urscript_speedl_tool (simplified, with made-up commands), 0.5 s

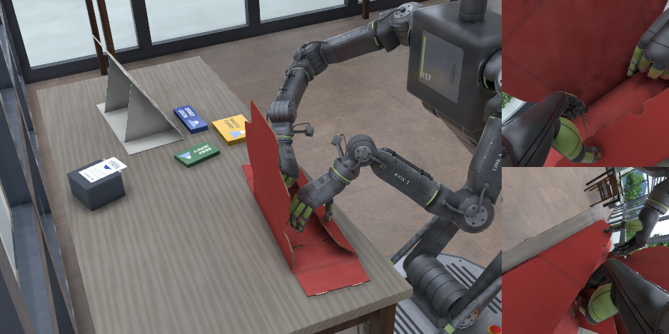R 7 956 1357, -45 87 -19, 45 4 -89, 0, tips 19 31 121, 21 46 124, 5 39 121, -12 47 122, -28 88 110. L 85 921 1185, -10 99 -2, 96 10 26, 67, tips 15 -3 124, 21 -84 125, 4 -84 125, -12 -85 122, -28 -87 109. Base. Camera 975, -4 54 84, 100 7 0

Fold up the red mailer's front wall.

right: speedl(in_tool([0.001, 0.000, -0.002, 0.00, 0.00, 0.00]), a=5)
right: rq_move(255)
right: set_thumb([0.000, 0.000, 0.000])
right: set_index([0.000, 0.000, 0.000])
right: set_middle([0.000, 0.000, 0.000])
right: set_ring([0.000, 0.000, 0.000])
right: set_little([0.000, 0.000, 0.000])
left: speedl(in_tool([0.001, -0.005, 0.008, -0.01, 0.00, 0.00]), a=5)
left: rq_move(114)
left: set_thumb([0.000, -0.013, -0.002])
left: set_index([0.000, 0.000, 0.000])
left: set_middle([0.000, 0.000, 0.000])
left: set_ring([0.000, 0.000, 0.000])
left: set_little([0.000, 0.000, 0.000])
set_base([0.000, 0.000, 0.000])
